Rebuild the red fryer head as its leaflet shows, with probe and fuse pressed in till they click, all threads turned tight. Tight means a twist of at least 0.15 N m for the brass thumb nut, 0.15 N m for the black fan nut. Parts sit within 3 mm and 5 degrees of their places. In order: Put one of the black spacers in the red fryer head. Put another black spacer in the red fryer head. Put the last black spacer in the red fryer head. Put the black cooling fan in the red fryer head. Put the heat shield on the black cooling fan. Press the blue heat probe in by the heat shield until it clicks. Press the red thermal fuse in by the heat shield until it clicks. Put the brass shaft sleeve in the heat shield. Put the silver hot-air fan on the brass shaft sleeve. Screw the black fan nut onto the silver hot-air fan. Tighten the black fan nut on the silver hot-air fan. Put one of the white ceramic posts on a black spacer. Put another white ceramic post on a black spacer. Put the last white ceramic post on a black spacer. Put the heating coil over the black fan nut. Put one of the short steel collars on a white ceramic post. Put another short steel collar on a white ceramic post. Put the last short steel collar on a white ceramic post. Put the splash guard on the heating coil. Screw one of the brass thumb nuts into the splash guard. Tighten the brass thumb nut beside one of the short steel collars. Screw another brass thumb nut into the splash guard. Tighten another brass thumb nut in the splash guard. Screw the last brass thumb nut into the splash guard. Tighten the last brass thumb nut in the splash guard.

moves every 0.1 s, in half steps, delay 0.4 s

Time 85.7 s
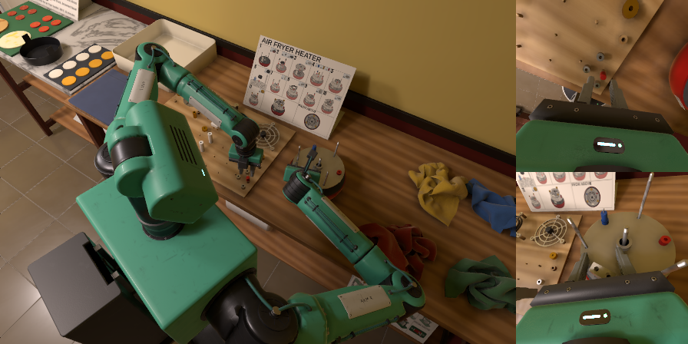C554 R543728420523558578596500472052e586705304 L491743421501600500597499475031e417659469

L501514499
hold
hold
L499498499500500500470
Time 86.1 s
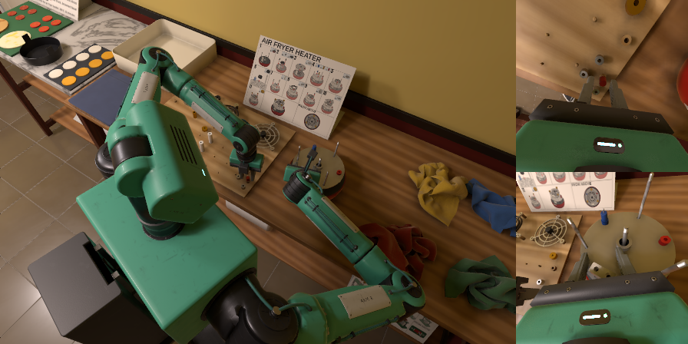C554 R543728420523558578596500472052e586705304 L491750421500600500597500475031e418663469

hold
hold
hold
hold
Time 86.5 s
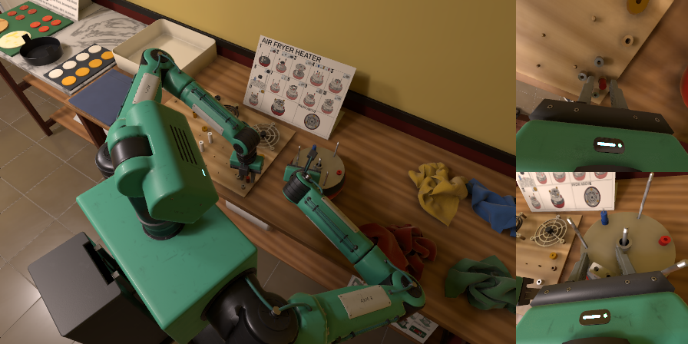C554 R543728420523558578596500472052e586705304 L491751421501600500597499475030e418663469

hold
L501472499e503480500
L501442499
L506414498
L510400496
L519392497e504448496
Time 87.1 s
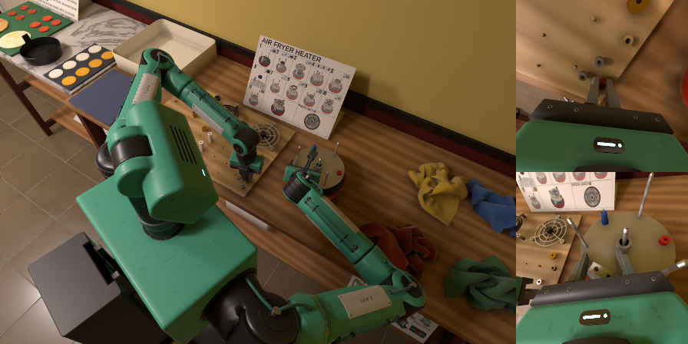C554 R543728420523558578596500472052e586705304 L491751421501600500597499475012e418662469

L529390496e514444495
L544394495e530448495
L558400493e547452493
L571412493e563456489
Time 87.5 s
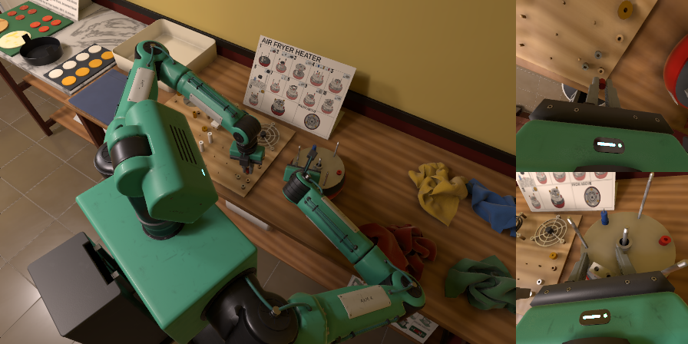C554 R543728420523558578596500472052e586705304 L493732421501600500597499475012e417652468

L583424491e576460486
L593438490e586468482
L600450489e592474477
L605466489e596484473
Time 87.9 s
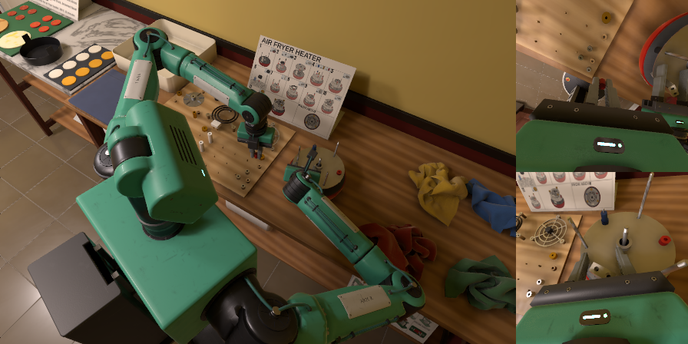C554 R543728420523558578596500472052e586705304 L503711420500600500597500474012e425641467

L611480489e597490470
L614496490
L611508489
L608524489
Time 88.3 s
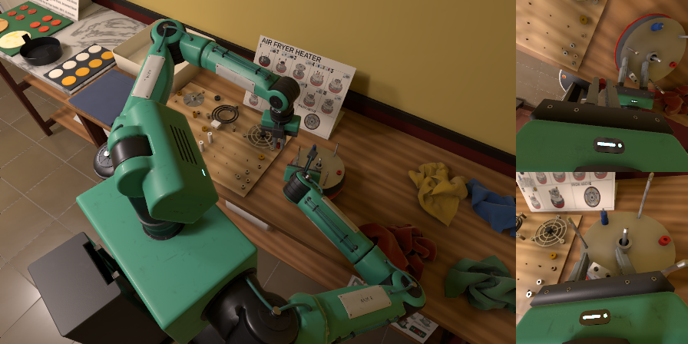C554 R543728420523558578596500472052e586705304 L523698418500600500597500474012e444635462

L605536492
L598552493
L588566494e576542456
L568580495e559546464
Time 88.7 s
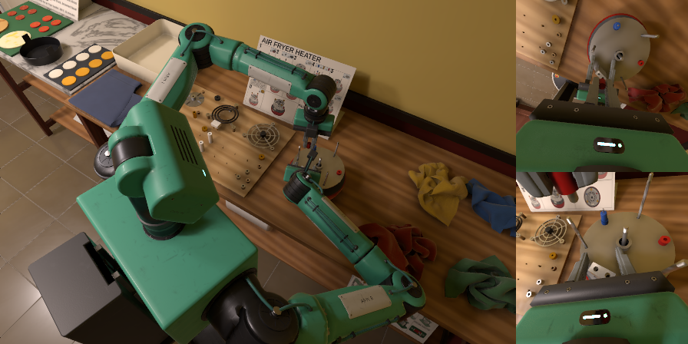C554 R543728420523558578596500472052e586705304 L546698416500600499597500475012e465637454

L546586497e545552473
L523574498e525546486
L507554502e513534494
L499528501e506518498
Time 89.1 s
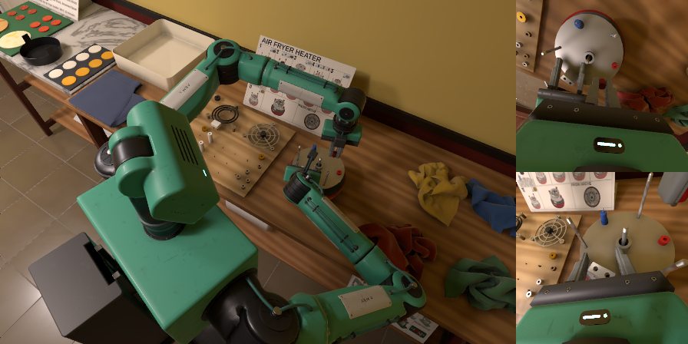C554 R543728420523558578596500472052e586705304 L567709414500600499597500474012e481645445

hold
hold
L499498501
hold
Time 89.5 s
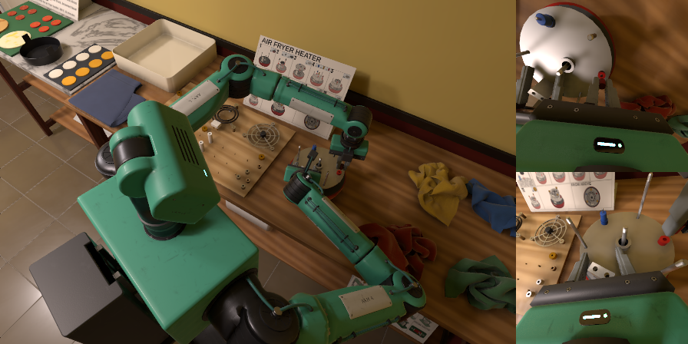C554 R543728420523558578596500472052e586705304 L572723414500600500597500475012e484652443

hold
hold
L497500503
hold
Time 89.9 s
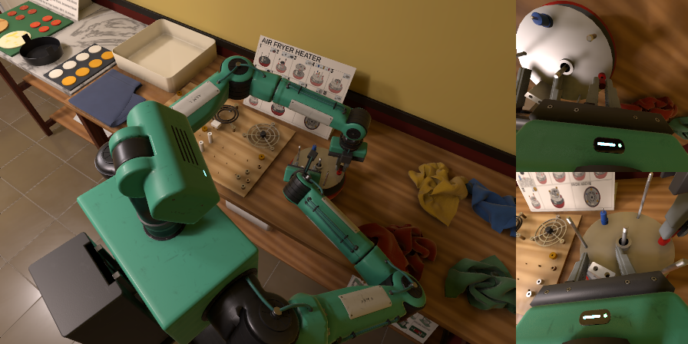C554 R543728420523558578596500472052e586705304 L571723414500600500597500475012e484652443

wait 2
L499506499
L497514497499500501500
L499520499
L497520500
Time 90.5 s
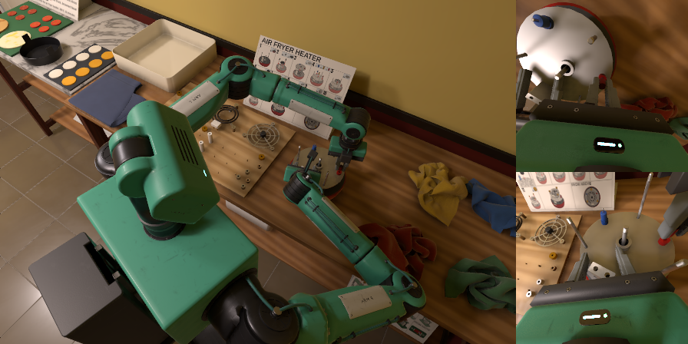C554 R543728420523558578596500472052e586705304 L571724414500600500597500475012e484652443

L497522500
L497528500
L497524500
hold
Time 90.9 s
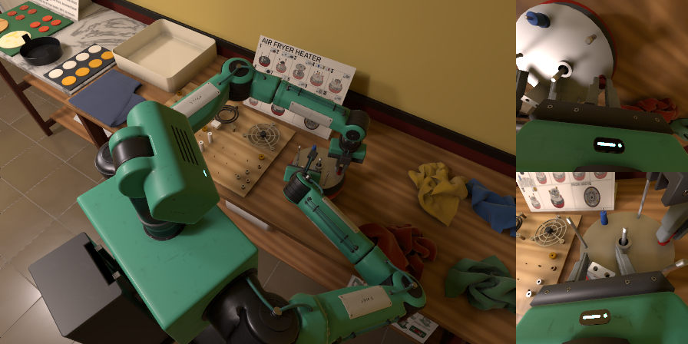C554 R543728420523558578596500472052e586705304 L571726414500600499597500475012e484654443

hold
L497514500
L497508500
L497500500
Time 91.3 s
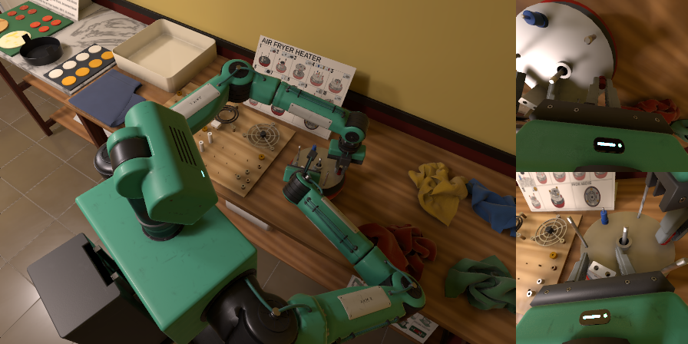C554 R543728420523558578596500472052e586705304 L571727414500600499597500475012e485654443

L497494500
L497492500
hold
hold
hold
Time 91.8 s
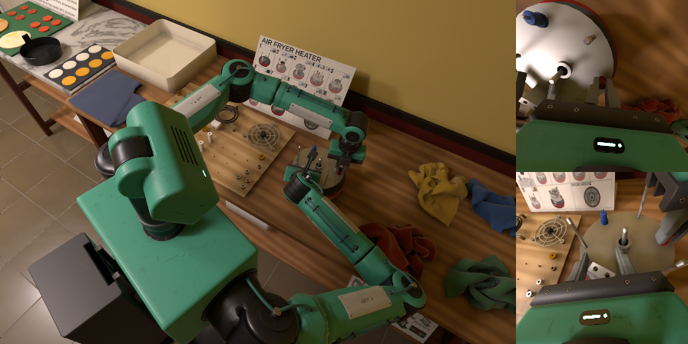C554 R543728420523558578596500472052e586705304 L571727414500600499597500474012e485654443

L497494500500500500514
hold
hold
hold
hold
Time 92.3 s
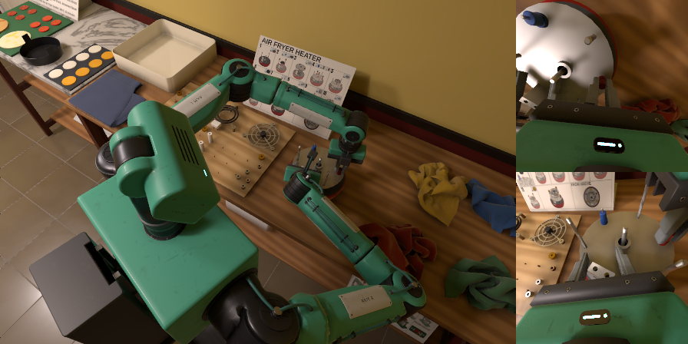C554 R543728420523558578596500472052e586705304 L571727414500600499597500475013e484654443

hold
hold
hold
hold
L499500499
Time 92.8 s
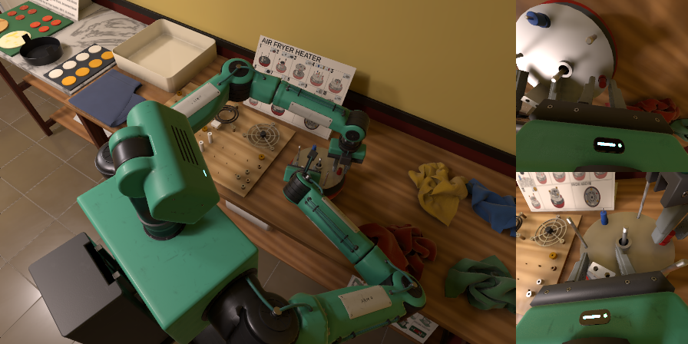C554 R543728420523558578596500472052e586705304 L571726414500600499597500475026e484654443

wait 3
L496464501e497478500
L488430505e487462506
L468416521501502499500e466456522
R499508499 L441428536500502500500e448460535
R497484500e505482509 L425444551500502500500e428468545
R499456501e510470515 L415460557500502500506e418480549
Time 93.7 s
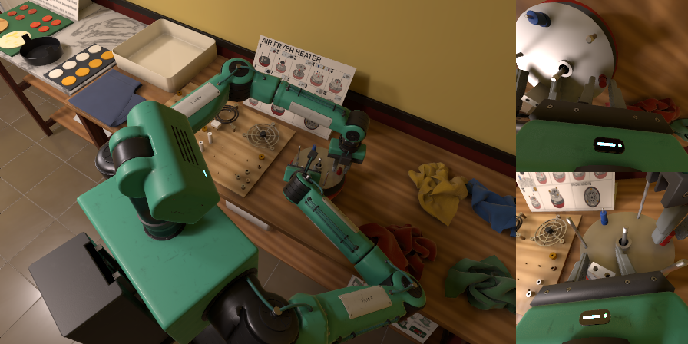C554 R543728420523558578596500472052e586705304 L571722414500600499597500475026e483649444

R501430499e513460515 L409476557499502501500e412488549
R505422490e515458508 L405486555499502501500e411494544
R520416471e524452484 L406492557500502500500e410500540
R540416451e534450457 L407498558500502500500e407504537
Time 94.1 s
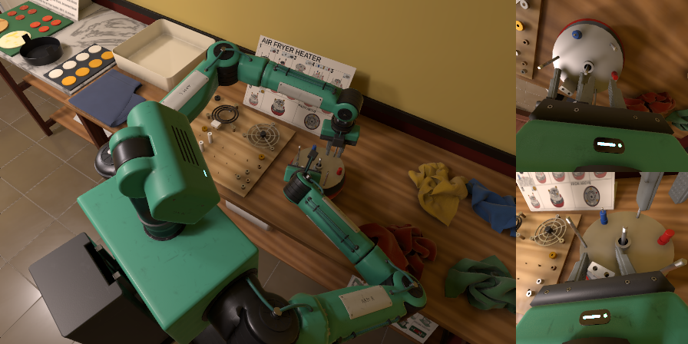C554 R543726420523559577596500472052e588702305 L559708422500600500596500473026e468642453

R555426435500502500500e537452430 L409502557501504501500
R564438427e533456414 L408506556
R567448422e528460400 L408508556
R568456420e522462389 L409510557499502501500
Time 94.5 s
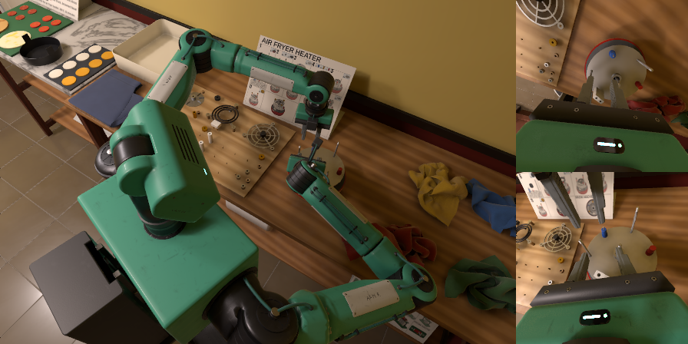C554 R546710416523559577596500472052e593692302 L539706435501600499596499472032e447641462

R570462419 L409512557
R573470416 L407516558501502501500
R573478414 L407518558501502501500
R573482414 L408518556500502500500
